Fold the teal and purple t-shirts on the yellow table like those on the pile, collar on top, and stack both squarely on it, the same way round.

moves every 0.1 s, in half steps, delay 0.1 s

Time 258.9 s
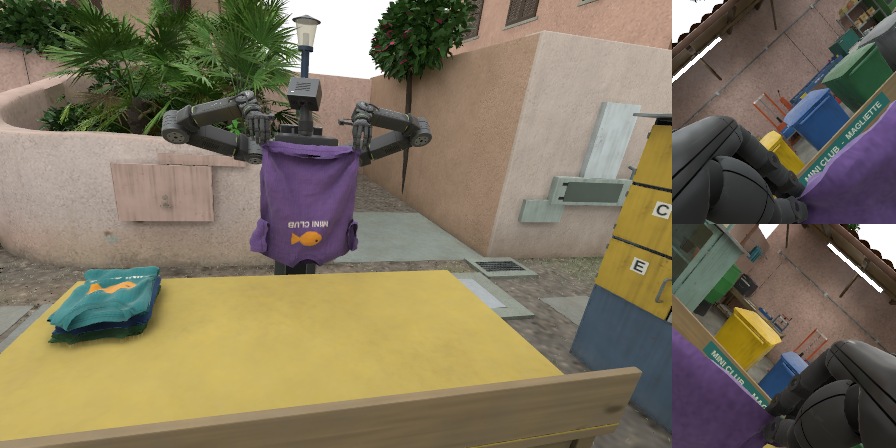C520 R447532515522588458541453422000t512533604i519543606m502541605r489538602l477540592e354532557 L522532532498588453503547588000t513470605i519458605m507458606r489462602l477460592e588520603

R497558497e515536489 L498556496e514574527
R498558496e515538489 L498558496e514574527
R498552496e515536489 L498552496e511572527
R498538496e516526487 L498538496e510562526
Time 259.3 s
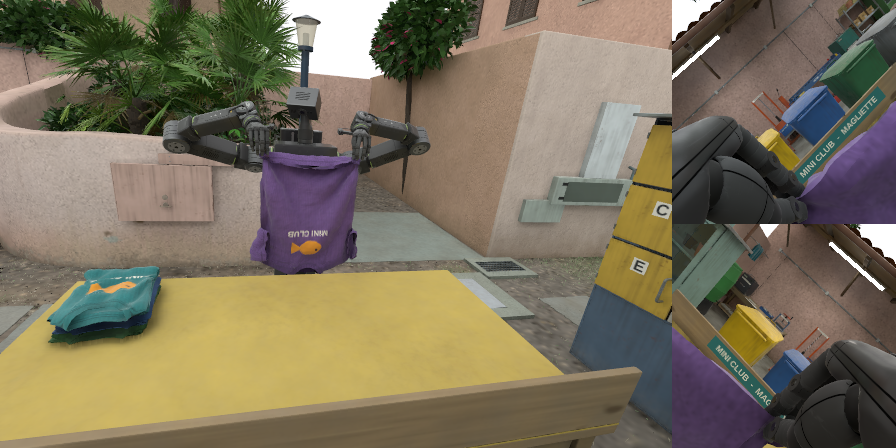C520 R447540515522588458541453422000t512533604i519543606m502541605r489538602l477540592e354541557 L522540532498588453503547588000t513470605i519458605m507458606r489462602l477460592e588529603

hold
hold
hold
hold
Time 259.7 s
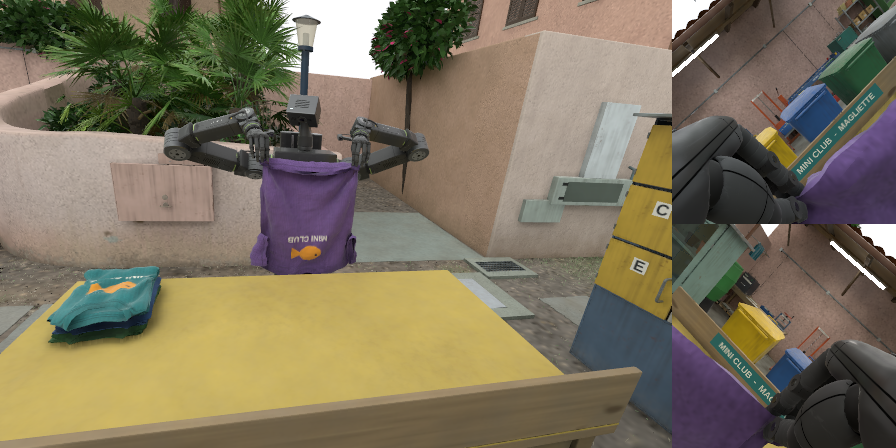C520 R447543515522588458541453422000t512533604i519543606m502541605r489538602l477540592e355544556 L522543532498588453503547588000t513470605i519458605m507458606r489462602l477460592e588532603

hold
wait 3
R498522493503500503500 L496520492503500500500
R499540486507500504500 L499540486508500499500
R499562479512500505500 L499562479514500499500
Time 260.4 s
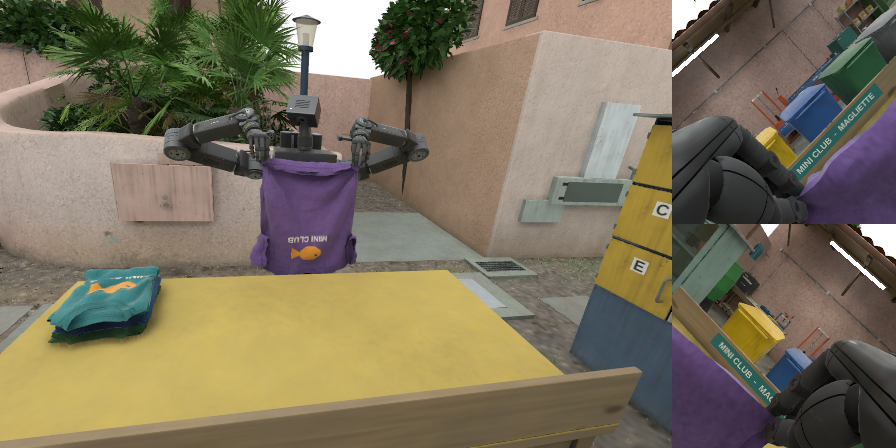C520 R447545515521589459541453422000t512533604i519543606m502541605r489538602l477540592e355545556 L522545532498588453503547588000t513470605i519458605m507458606r489462602l477460592e588532603

R500576474513500506500 L502574473517500498500
R501588470516500508500 L503584468518502500500
R504594467518500510500 L504592464520502498500e514534499
R505596463516500508500 L505594460520502498500e513532497
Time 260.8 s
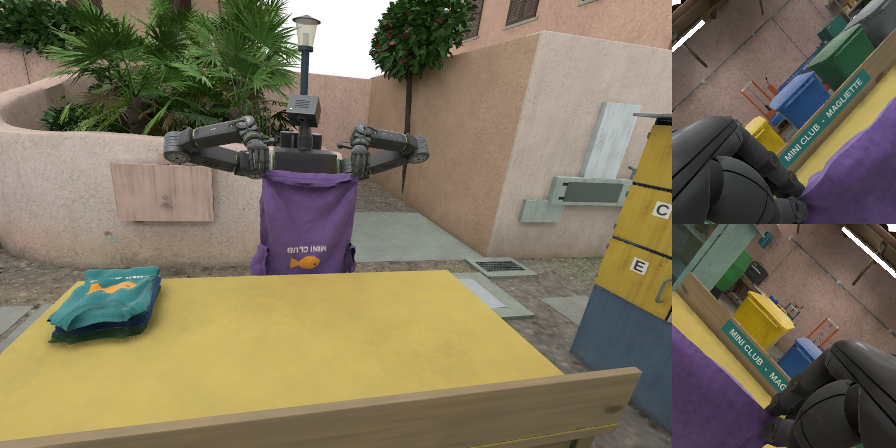C520 R448556512518592465542461418000t512534604i519543606m502541605r489538602l477540592e355548554 L522556529498592461504539592000t513470605i519458605m507458606r489462602l477460592e588536599

R506596458516500508500 L504596457517500498500
R504590457515500507500 L506590455517500498500
R507584457513500506500e525502466 L506586455514500499500
R508576460511500506500 L506574458513500500500
